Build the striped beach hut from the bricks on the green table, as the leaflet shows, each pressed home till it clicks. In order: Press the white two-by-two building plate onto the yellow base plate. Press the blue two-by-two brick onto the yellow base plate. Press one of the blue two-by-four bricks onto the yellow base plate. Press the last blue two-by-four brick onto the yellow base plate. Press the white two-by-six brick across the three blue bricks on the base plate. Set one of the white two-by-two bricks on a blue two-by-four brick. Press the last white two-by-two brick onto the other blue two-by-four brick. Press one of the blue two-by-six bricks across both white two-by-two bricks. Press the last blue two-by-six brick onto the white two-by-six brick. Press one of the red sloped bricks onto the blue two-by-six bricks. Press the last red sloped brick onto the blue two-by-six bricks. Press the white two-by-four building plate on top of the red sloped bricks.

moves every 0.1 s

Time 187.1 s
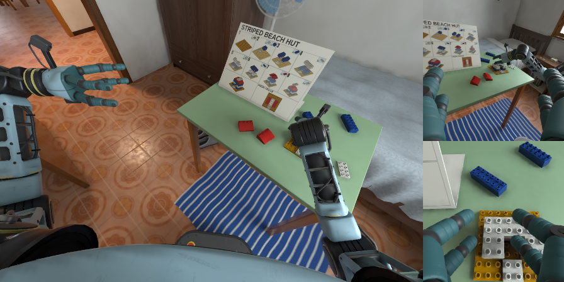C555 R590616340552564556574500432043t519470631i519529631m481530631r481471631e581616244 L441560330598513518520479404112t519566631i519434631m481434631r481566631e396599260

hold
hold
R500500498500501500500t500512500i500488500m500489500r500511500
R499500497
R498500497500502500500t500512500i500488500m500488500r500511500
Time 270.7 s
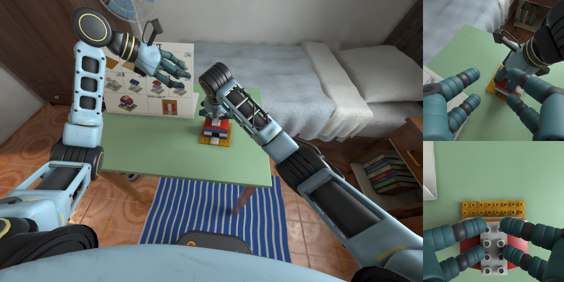C555 R505614358506593536599499486012t519486609i519514609m481518611r481482611e553587285 L476571357572564527536500407031t519524631i519477631m481476631r481524631e417590291

R501508500r500523478
R501512500m500476477
R501514500m500476477r500524477
R501514500m500475477
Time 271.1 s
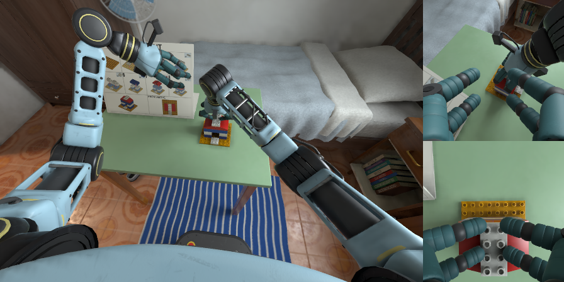C555 R505616359505593536599500486012t519486609i519514609m481518610r481482609e552587286 L476571357572564527536500407031t519524631i519477631m481476631r481524631e417590292

R501511500r500525477
R501505499m500474477
R501500498r500526477
R501498498
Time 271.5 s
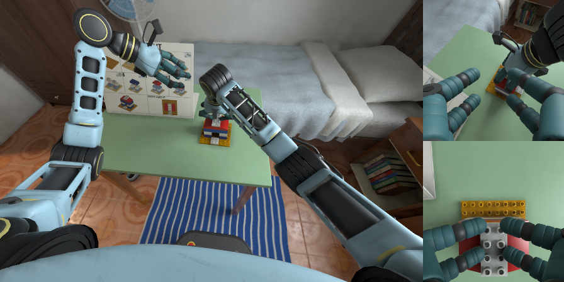C555 R505615358506593535599499486012t519486609i519514609m481518610r481482609e552587285 L476572357572564527536500407031t519524631i519477631m481476631r481524631e417590292

R501497498r500526477
hold
hold
hold
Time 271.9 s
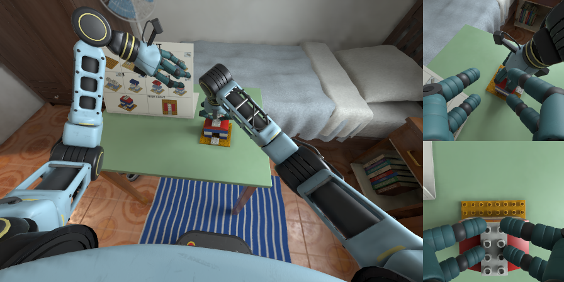C555 R505615358506593536599499486012t519486609i519514609m481518611r481483610e553587285 L476571357572564527535500407031t519524631i519477631m481476631r481524631e417590291

hold
Rt500488501i500512501m500483481r500516481
Rt500486504i500514504m500484486r500514486
Ri500512503m500486487r500513487
Rt500495502m500487489r500512490
